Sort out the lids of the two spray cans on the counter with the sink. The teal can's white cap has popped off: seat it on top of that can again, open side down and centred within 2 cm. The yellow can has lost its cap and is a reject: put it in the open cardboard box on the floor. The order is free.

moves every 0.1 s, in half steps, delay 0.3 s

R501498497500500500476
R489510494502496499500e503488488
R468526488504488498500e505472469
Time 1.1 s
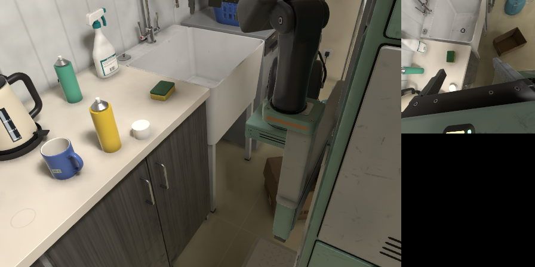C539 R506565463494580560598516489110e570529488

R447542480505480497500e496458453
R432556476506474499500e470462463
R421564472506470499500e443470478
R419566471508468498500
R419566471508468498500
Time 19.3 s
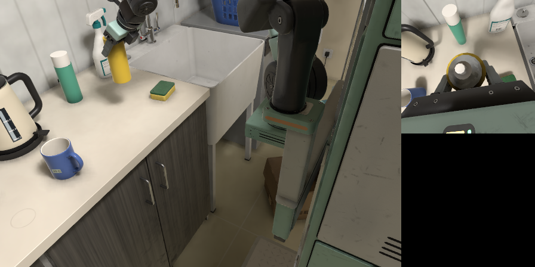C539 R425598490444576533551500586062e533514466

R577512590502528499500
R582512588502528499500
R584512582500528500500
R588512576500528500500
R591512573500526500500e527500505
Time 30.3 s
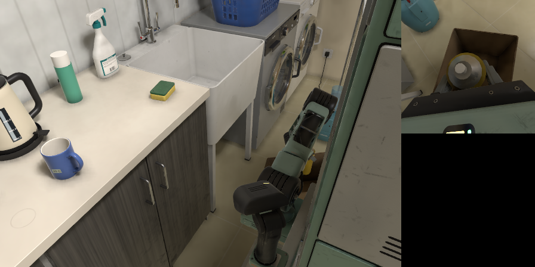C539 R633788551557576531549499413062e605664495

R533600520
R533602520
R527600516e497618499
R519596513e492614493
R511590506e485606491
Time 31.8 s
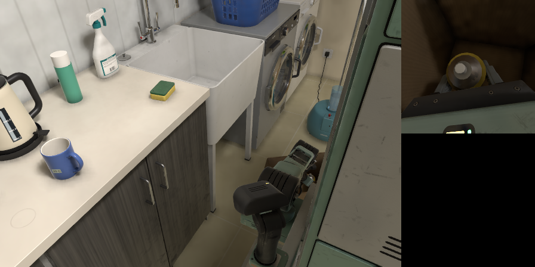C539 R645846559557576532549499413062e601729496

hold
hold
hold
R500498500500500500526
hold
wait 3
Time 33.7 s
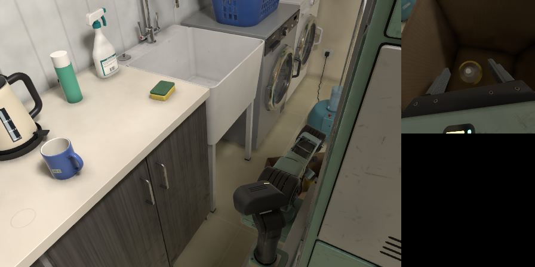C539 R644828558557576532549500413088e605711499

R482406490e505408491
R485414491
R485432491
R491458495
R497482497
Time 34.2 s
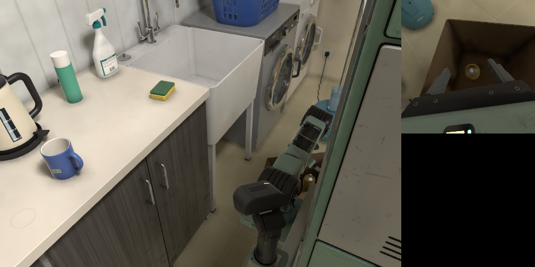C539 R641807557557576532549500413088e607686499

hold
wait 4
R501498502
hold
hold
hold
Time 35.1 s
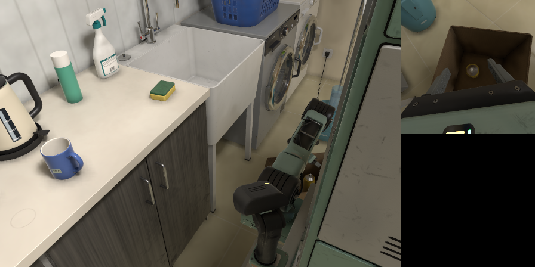C539 R639798555557576531549500413088e607677498

hold
hold
hold
hold
hold
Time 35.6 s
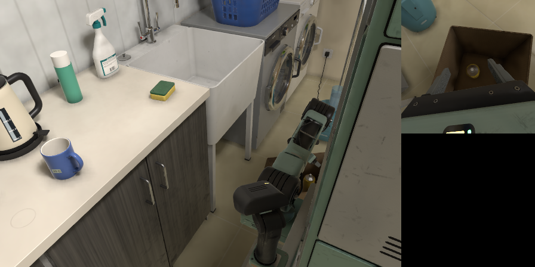C539 R639798556557576531549500413088e607677498

hold
hold
hold
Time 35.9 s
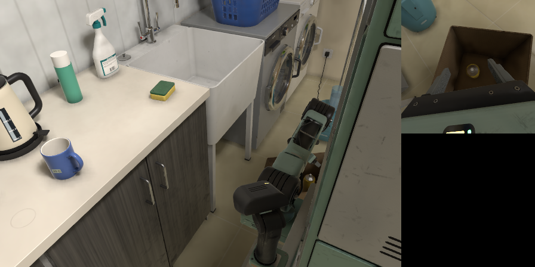C539 R639798556557576531549500413088e607677498

hold
hold
hold
hold
hold
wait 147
done
